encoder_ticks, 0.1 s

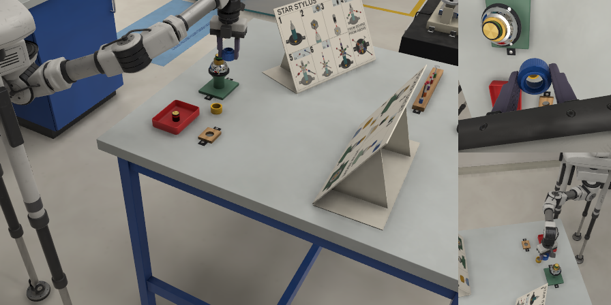R joints 55 108 -83 54 -79 106 -32, 810 -286 178, 0 0 -100, 54 -84 0, 42. Torso joints 581. Base. Camera -259 -1387 978, 55 56 -62, 72 -70 1
2675,3276,1104,2661,1148,3251,1690,42,581,0,0,2048

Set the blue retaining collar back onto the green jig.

2654,3271,1111,2678,1150,3248,1621,32,581,0,0,2048
